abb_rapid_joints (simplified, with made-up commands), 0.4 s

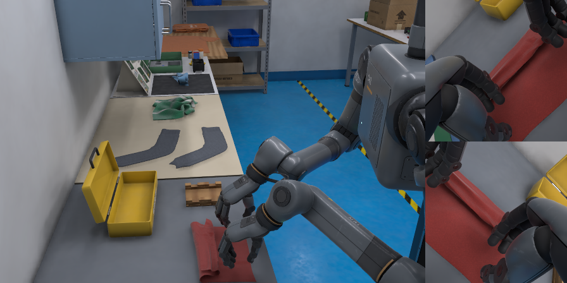R joints 4 31 -52 123 -2 -71 41, 427 -44 807, 0 -1 -100, 94 35 0, 26, tips 17 25 124, 25 68 124, 6 68 124, -14 68 121. L joints -12 24 -45 127 -18 -75 47, 401 94 809, 0 -1 -100, -100 2 0, 26, tips 17 -26 124, 25 -68 125, 6 -68 124, -14 -68 121. Torso joints 667. Base. Camera 351 889 1495, 13 -89 -43, -99 -14 -1
T_ROB_R: MoveAbsJ [3.7,31.2,-51.7,122.7,-2.0,-70.5,41.4], v10, fine, tool0;
T_ROB_R: g_MoveTo 26.1;
T_ROB_R: Set_thumb [16.5,25.3,123.6];
T_ROB_R: Set_index [25.4,67.8,124.2];
T_ROB_R: Set_middle [5.6,68.1,124.5];
T_ROB_R: Set_ring [-14.5,68.1,121.2];
T_ROB_L: MoveAbsJ [-12.1,24.0,-44.7,126.8,-17.5,-74.7,47.0], v10, fine, tool0;
T_ROB_L: g_MoveTo 25.9;
T_ROB_L: Set_thumb [16.7,-25.6,123.8];
T_ROB_L: Set_index [25.4,-68.1,124.9];
T_ROB_L: Set_middle [5.6,-67.7,124.3];
T_ROB_L: Set_ring [-14.5,-68.1,121.3];
Set_torso [666.8];
Set_base [0.0,0.0,0.0];

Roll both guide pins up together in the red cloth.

T_ROB_R: MoveAbsJ [3.2,31.5,-51.7,123.3,-2.0,-70.7,41.3], v10, fine, tool0;
T_ROB_R: g_MoveTo 25.9;
T_ROB_R: Set_thumb [16.6,25.3,123.6];
T_ROB_R: Set_index [25.3,67.9,124.1];
T_ROB_R: Set_middle [5.6,67.9,124.4];
T_ROB_R: Set_ring [-14.3,67.9,121.2];
T_ROB_L: MoveAbsJ [-12.4,24.0,-44.9,127.2,-17.7,-75.1,47.0], v10, fine, tool0;
T_ROB_L: g_MoveTo 26.1;
T_ROB_L: Set_thumb [16.8,-25.9,123.7];
T_ROB_L: Set_index [25.3,-68.3,124.8];
T_ROB_L: Set_middle [5.6,-67.8,124.3];
T_ROB_L: Set_ring [-14.3,-67.9,121.2];
